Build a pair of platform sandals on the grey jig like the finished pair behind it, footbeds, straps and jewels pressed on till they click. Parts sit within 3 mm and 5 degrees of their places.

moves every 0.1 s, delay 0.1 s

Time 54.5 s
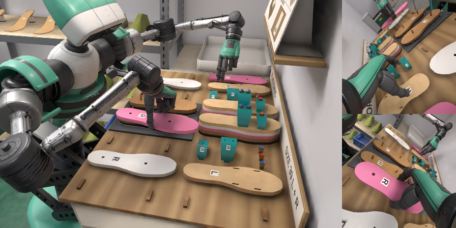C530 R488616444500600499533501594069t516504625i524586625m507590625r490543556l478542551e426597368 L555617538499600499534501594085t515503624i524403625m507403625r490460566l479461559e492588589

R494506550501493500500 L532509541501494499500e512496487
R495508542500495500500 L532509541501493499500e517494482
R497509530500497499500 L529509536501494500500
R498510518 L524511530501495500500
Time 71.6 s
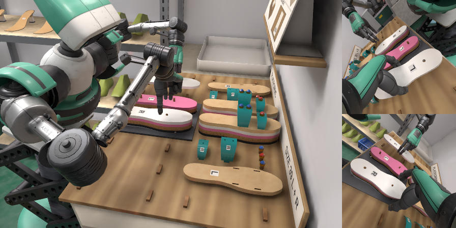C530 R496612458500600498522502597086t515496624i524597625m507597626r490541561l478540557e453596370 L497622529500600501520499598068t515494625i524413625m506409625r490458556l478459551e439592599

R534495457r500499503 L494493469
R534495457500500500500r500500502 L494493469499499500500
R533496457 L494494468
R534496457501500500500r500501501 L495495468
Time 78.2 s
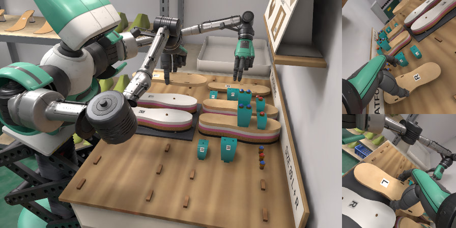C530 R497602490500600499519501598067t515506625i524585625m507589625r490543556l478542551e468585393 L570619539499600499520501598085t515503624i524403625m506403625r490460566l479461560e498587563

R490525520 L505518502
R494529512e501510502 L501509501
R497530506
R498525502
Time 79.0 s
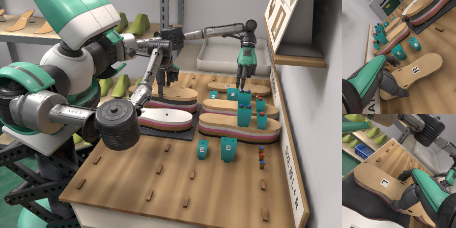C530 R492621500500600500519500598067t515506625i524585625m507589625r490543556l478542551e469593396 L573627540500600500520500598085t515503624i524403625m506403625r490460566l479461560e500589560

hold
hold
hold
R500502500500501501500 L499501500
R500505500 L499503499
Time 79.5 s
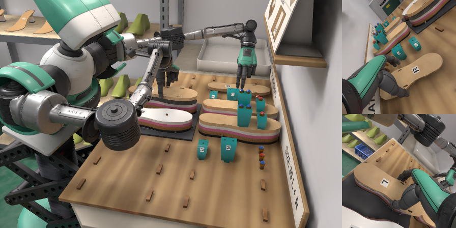C530 R492621500500600500519500598067t515506625i524585625m507589625r490543556l478542551e469593396 L573627540500600500520500598085t515503624i524403625m506403625r490460566l479461560e500589560

R500508501500501501500 L499507499499500499500
R500509501 L498511498
R499509500 L498513499
R499507500 L499512500500501500500t500498500i499503500m500503500
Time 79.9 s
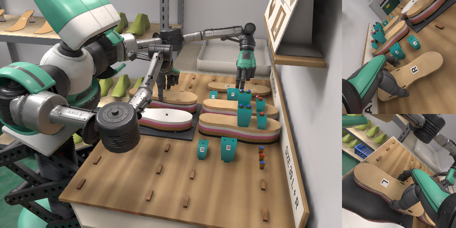C530 R492624500498600500520500598067t515506625i524586625m507589625r490543556l478542551e469594397 L573631539501600500520500598085t515503624i524403625m506403625r490460566l479461560e499591562

L500509500t500492500i499508500m500508500
L500506500t500488500i500512500m500512500
R500503500501500500500 L500503500t500489500i500512500m500512500
Lt500498500i500512500m500498500
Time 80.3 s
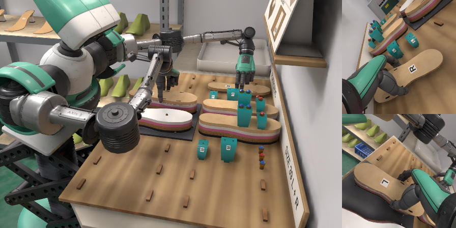C530 R492625500498600500520501598067t515506624i524586625m507590625r490543556l478542551e469595397 L573634539501600500521500598069t515496624i524413625m506410625r490460566l479461560e499593562

Lt500494500i500501500m500502500
Lt501481500i499504500m500507499r500500498l500500498
Lt502469497i499509499m500514498r500500497l501500497
Lt502469497i499513499m500514498r500500497
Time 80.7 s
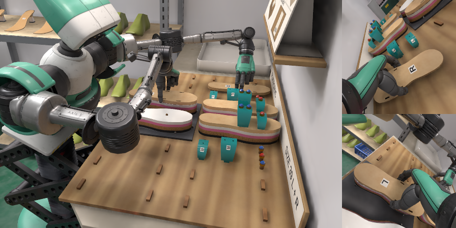C530 R492625500498600500521500598067t515506624i524585625m507589625r490543556l478542551e469595397 L573634539501600500520500598067t515495624i524414625m506411625r490460565l478461559e499593562

Lt502469496i499515499m500516498r500500497l501499497
Lr500500497
Lr500500497l500500498
Lr500500497l500500498
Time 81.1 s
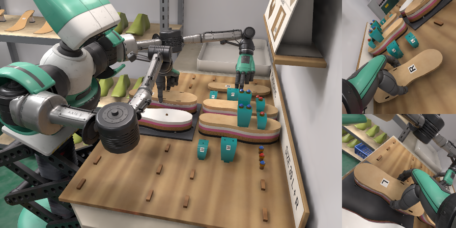C530 R492625500498600500521500598067t515506624i524586625m507590625r490543556l478542551e469595397 L573634539501600500521500598066t515493625i524414625m507411625r490460561l479460555e499593562

Rt501523498i499489500m500487499
R500501500t500508500i500496500m500496500 Lr500499497l500499498
R500500500t500499500i500501500m500501500
R500499500t500499500i500501500m500501500
Rt500499500i500502500m500502500 Lr499499499l500499499
R500496500t500498500i500502500m500502500
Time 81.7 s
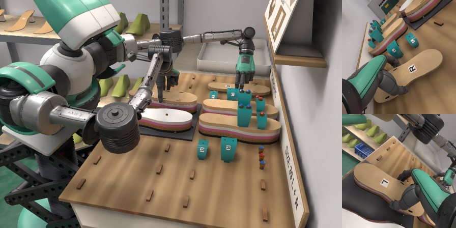C530 R492625500498600500520500598071t515503624i524587625m507591626r490543556l478542551e469595396 L573634539501600500521500598066t515493625i524414625m507411625r490459557l479459552e499593562

R500492500t500495500i500507500m500505500r500499501l500499501
R499489504t500492500i500509500m500507500r500499502l500498504 Lr500498499l500500499
R498488509t500495500m500504500r500498506l500499503
R497491515r500499504l501498503
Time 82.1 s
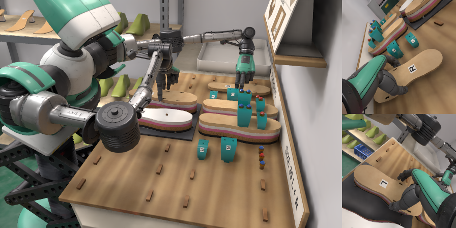C530 R492622501498600501520500598082t515498624i524594626m507596626r490542557l478540553e469594397 L573634539501600500521500598066t515493625i524414625m507411625r490458556l478458551e499593562

R496496519r500499507l501499504e505492516
R495500522e505493517
R495501521r500499503l500501503e505495517
R497503517r500500501l500500502e503495514
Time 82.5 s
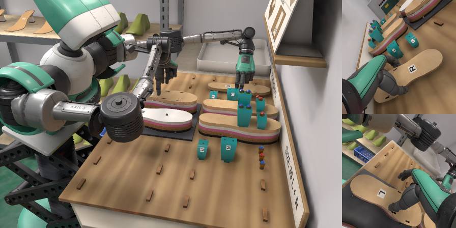C530 R490620508498600500520500598086t515496624i524597625m507598626r490541565l479539558e471591403 L573634539501600500521500598066t515493625i524414625m507411625r490457556l478459551e499593562

R498505512r500500501e502494510
R499506507e500493503
R499510503e500496499
R500509500e499499497
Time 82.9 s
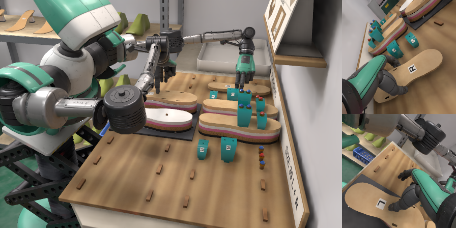C530 R489622514498600500520500598086t515496624i524597625m507598626r490540566l478539560e472588408 L573634539501600500520500598066t515493625i524414625m507411625r490457556l478459551e499593562

R500510499
hold
R500509498t501502501
Rt501503501
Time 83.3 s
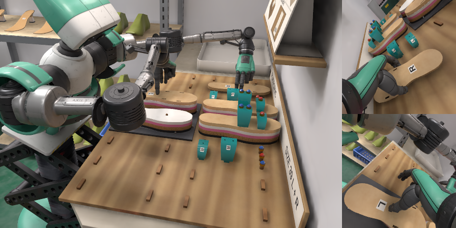C530 R489623514498600499520501598088t514495624i524597625m507598626r490540566l478539560e472587408 L573634539501600500520500598066t515493625i524414625m507411625r490457556l478459551e499593562

hold
hold
R501504498t502503501 L501496500
R501499498 L501490500
R501496498t502503500e499498494 L501480499
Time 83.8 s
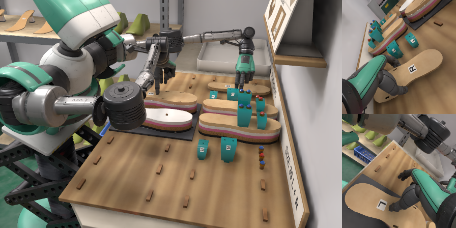C530 R489623514498600498520502598087t514496624i524597625m507598626r490540566l478539560e472587409 L573634540501600500521500598066t515493625i524414625m507411625r490457556l478459551e499593562

R500492499e498491495 L500471499
R499486500t500501500e498486498 L499466500
R499482500t499498500e498485499 L499464500
R499486500e499490501 L500467500
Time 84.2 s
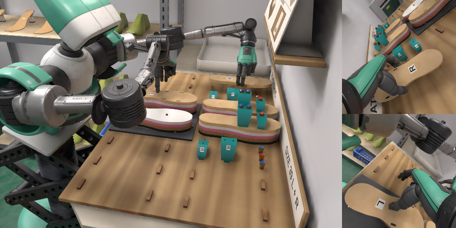C530 R489620513498600500521500598084t516499625i524597625m507598626r490540566l478539560e472583407 L573623539501600499521500598066t515493625i524414625m507411625r490457556l478459551e500588560

R500490500 L501469499
R500495500 L500477499
R499498500 L499485500
L499493500
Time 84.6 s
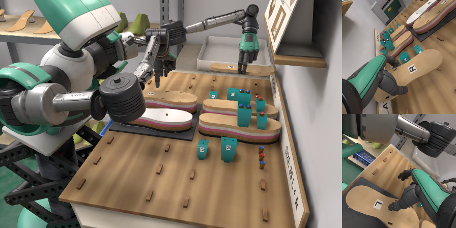C530 R489615514498600501521500598086t515497625i524597625m507598626r490540566l478539560e471580407 L573611539501600499521500598066t515493625i524414625m507411625r490457556l478459551e502582555

hold
hold
hold
B499500501
B492504510
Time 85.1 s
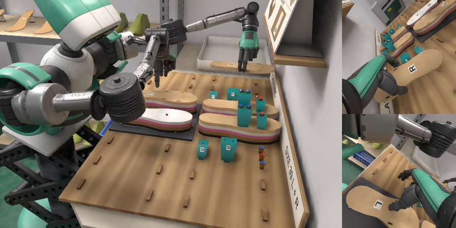C530 R489615514498600501521500598086t515497625i524597625m507598626r490540566l478539560e471580407 L573609539501600500521500598066t515493625i524414625m507411625r490457556l478459551e502581554

B480510525
B470515537
B468515538
R497499502 B475512529
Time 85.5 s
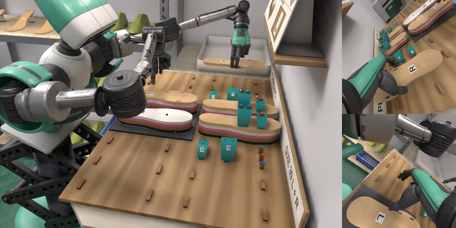C530 R482615524498600501514499599086t515497625i524597625m507598626r490540566l478539560e470580418 L564610555500600500515500599066t515493625i524414625m507411625r490457556l478459551e492581566

B489505513
hold
Lt503470496m499516498
hold
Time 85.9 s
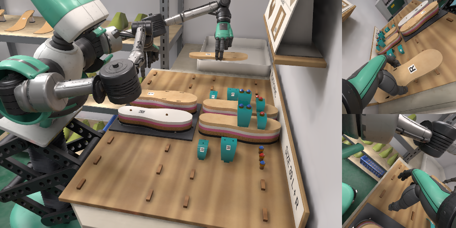C530 R473615535499600500509500600086t515497625i524597625m507598626r490540566l478539560e468580427 L553609570501600499509501600066t515493625i524414625m507411625r490457556l478459551e482581577

hold
hold
hold
hold
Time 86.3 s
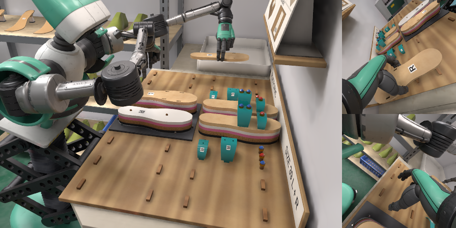C530 R474615535499600500509500600086t515497625i524597625m507598626r490540566l478539560e468580427 L554609570501600500509500600066t516494625i524414625m506411625r490457556l478459551e482581576

hold
hold
R499499500 L499498500t500470496
R501495497 L497495497
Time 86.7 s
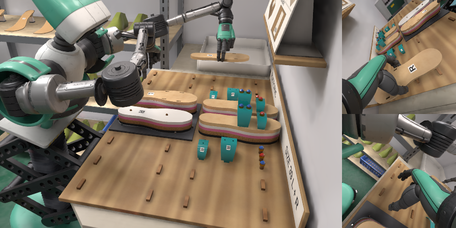C530 R474615534498600500509500600086t515497625i524597625m507598626r490540566l478539560e468580427 L554610569501600500509500600066t516494625i524414625m506411625r490457556l478459551e482581576

R503491492t500499500 L495493492
R509491481 L488493482
R514494469500501500500 L480495471500501500500
R519497460500502500500 L473498463
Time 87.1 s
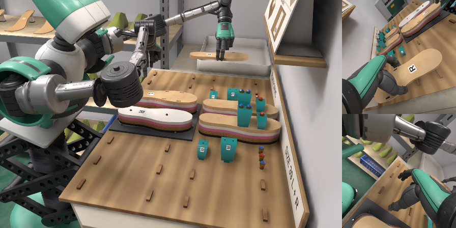C530 R476613531498600500509500600087t515496625i524597625m507598626r490540566l478539560e468580424 L552608566501600500510500600066t516493625i524415625m506411625r490457556l478459551e479583581

R522499454 L470501458499502500500
R523501452500501500500e490507463 L468503456e482507520
R523502452499502500500 L468504456499502501500e486504515
R522501453 L468503457e489503511
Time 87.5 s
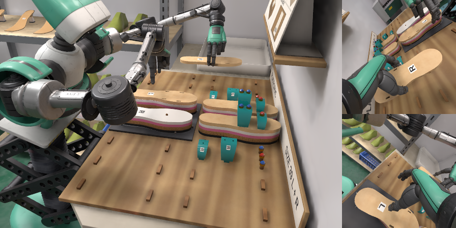C530 R485612512499600501512499599087t515496625i524597625m507598626r490540566l478539560e465584408 L540608549501600500512499599066t516493625i524415625m506411625r490457556l478459551e471588592

R523502453499501500500 L469504457499502501500
R524501452500502499500 L470503456
R523501452 L469504456499501500500
R522501453499501500500 L469503456499502500500
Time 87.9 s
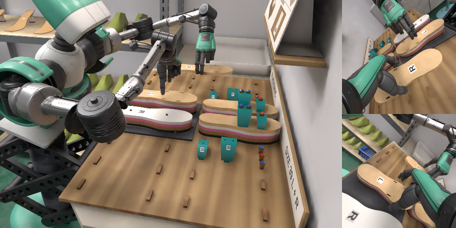C530 R495613492499600501514499599087t515496625i524597625m507598626r490540566l478539560e459588395 L528610531501600500514500599066t516493625i524415625m506411625r490457556l478459551e468589595

R522501453499501500500e486503481 L469504457t500470496i500515499e503499497
R523501453499502500500e486501482 L470504457e505497495
R523501452e488502485 L470503457499502500500
R523502453500502500500e490504488 L469504456
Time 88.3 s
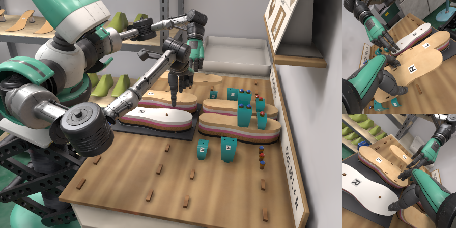C530 R505614472500600500516500599087t515496625i524597625m507598626r490540566l478539560e453590386 L515612512501600500516500599066t515493625i524415625m506411626r490457556l478459551e469589595

R523501453e491503490 L470504457500502501500
R523501453e492501492 L470503457
R522502453499502500500 L470503457499502500500
R521505456 L469504458
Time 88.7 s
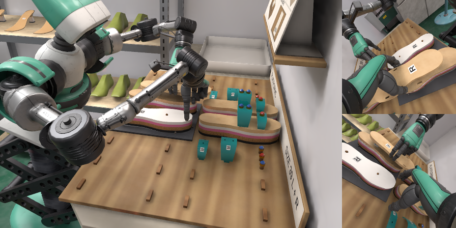C530 R515614452500600501518499598087t515496625i524597625m507598626r490540566l478539560e449591382 L502614494500600501519499598066t515493625i524415625m506411626r490457556l478459551e474588589

R519510460499502499500 L470505459499502500500
R515518470 L474506464e515496476
R510523480 L478508470500501500500e512496480
R505522491 L486508480
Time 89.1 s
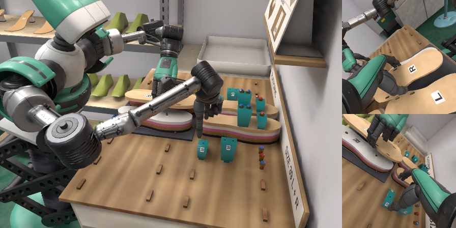C530 R523619436500600500521500598087t515496625i524597625m507598626r490540566l478539560e448593380 L490616477500600500521500598066t514493625i524415625m506411626r490457556l478459551e481587579

R501517497 L492508489
R499508500 L496505496
R499502501
hold
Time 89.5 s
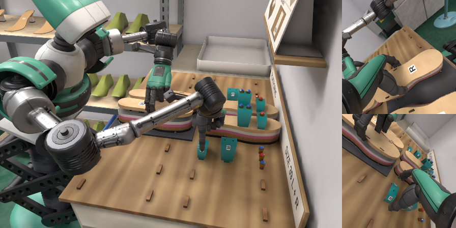C530 R525626433500600500521500598087t515496625i524597625m507598626r490540566l478539560e447596380 L486620471500600500522500598066t514493625i524415625m506411626r490457556l478459551e484587575

hold
Lt502470496i498515499m499516497
hold
hold
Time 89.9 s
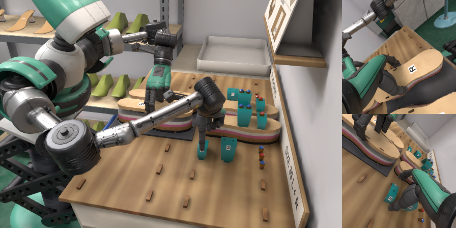C530 R525626433500600500521500598087t515496625i524597625m507598626r490540566l478539560e447596380 L486620471500600500522500598066t515493625i524415625m506411625r490457556l478459551e484588575

hold
R500502500 L499501499
R500506500 L499503499
R500511500 L499505499500501499500
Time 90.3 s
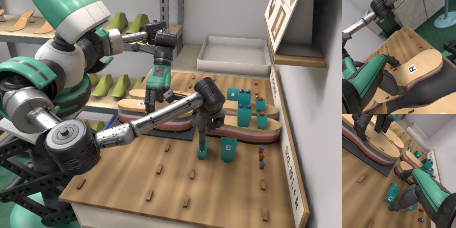C530 R525627433500600500521500598087t515496625i524597625m507598626r490540566l478539560e447596380 L486620470500600500522500598066t515494625i523415625m506411625r490457556l478459551e484588575

R500515500501500501500 L499507499
R499517500 L499506499
R500516501t500502500i500497500m500498500 L499504499
R500512501t500507500i500492500m500492500
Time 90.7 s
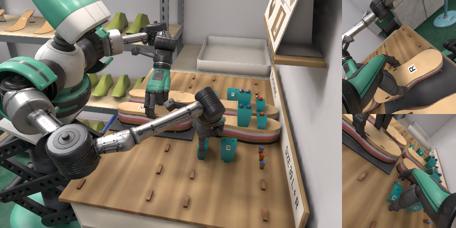C530 R525633433499600501521500598087t515496625i524597625m507598626r490540566l478539560e447599380 L486623470501600500522500597066t515494625i523415625m506411625r490457556l478459551e484589575

R500508500t500511500i500488500m500489500e499500499
Rt500510500i500488500m500488500
R499500500t500509500i500488500m500488500
Rt500499500i499500500m500499500
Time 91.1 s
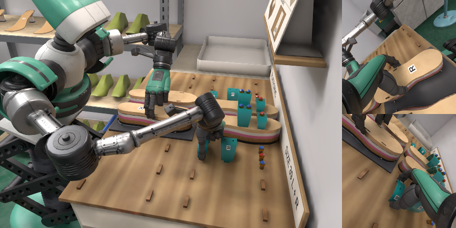C530 R525636433499600501521499598067t515504625i524586625m507586626r490540566l478539560e446600379 L486623470501600500522500597066t515494625i523415625m506411625r490457556l478459551e484589575

Rt500512500i499497500m499498499r500500499l501500499
Rt501525499i499492500m499493498r500500497l501500497
Rt502532497i499486499m499487497
Rt502529497r500500497l501500497
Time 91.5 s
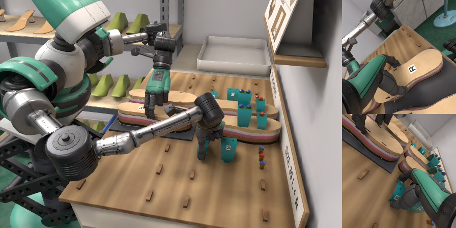C530 R524636433499600501521499598065t515506625i523586626m506586625r490540564l479539558e446600379 L486623470501600500522500597066t515494625i523415625m506411625r490457556l478459551e484589575

Rt502529496i499484498m500485497r500500497l501501497
Rr500500497
Ri499484499r500500497l500500498
Rm500486498r500500497l500500498 Lt501477498i499511500m500512499
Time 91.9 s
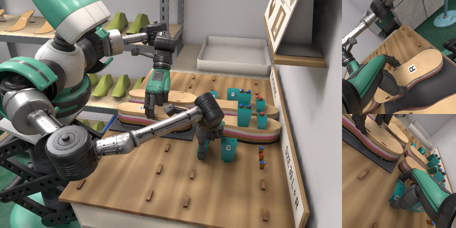C530 R524636433499600501521500598065t515506625i523585625m506586625r490540561l479540554e446600379 L486623470501600500522500597066t515494625i523415625m506411625r490457556l478459551e484589575

Lt500492500i500504500m500504500
Lt500501500i500499500m500499500
Rr500501498l500501499 Lt500501500i500499500m500499500
L500498500t500501500i500498500m500498500
L500495500t500501500i500498500m500498500
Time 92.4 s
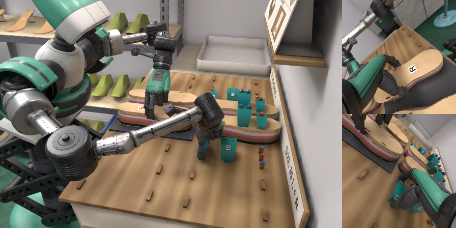C530 R524636433499600501521499598065t515506625i523586625m507586625r490541557l479540552e446600379 L486623470501600500522500597070t515496625i524413626m506409626r490457556l478459551e484589575

Rr499501499l500501499 L499492500t500505500i500493500m500495500r500501501l500501501
L496491496t500508500i500491500m500493500r500501502
L493490492t500506500m500496500r500502506l501502505
Rr500502499 L490493487r500501504l501501504
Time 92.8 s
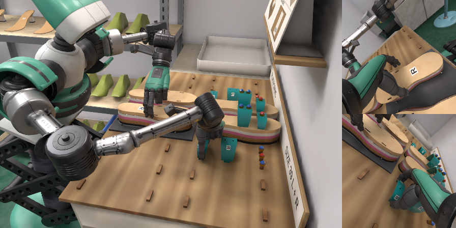C530 R524636433499600501521499598065t515506625i523586625m507586625r490542556l478541551e446600379 L485620469501600500522500597084t515503625i524405626m506403626r490458557l478460552e484588574

L488497484e506494485
L487500483r500502503l500500502e506494484
L487500484r500502503e505494485
L489502487r500501503l500500502
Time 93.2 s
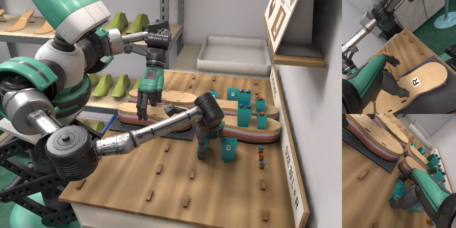C530 R524636433499600501521499598065t515506625i523586625m507586625r490543556l478541551e446600379 L480619462501600500522499597086t515504625i524403626m506403626r490460562l478461556e487586568

L493505491r500500502
R500500500 L496508496l501500502
L498509499r500499501
L500509500r500499501
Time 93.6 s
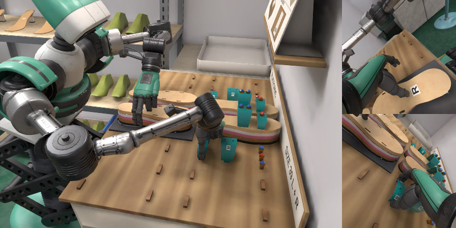C530 R525636433499600501521499598065t515506625i523586625m507586625r490543556l478541551e446600379 L477621459501600500522500597086t515504624i524403626m506403626r490461565l479461558e488585565

L500510501t500499500l500500501
hold
L501509502t501497501
Lt501496501
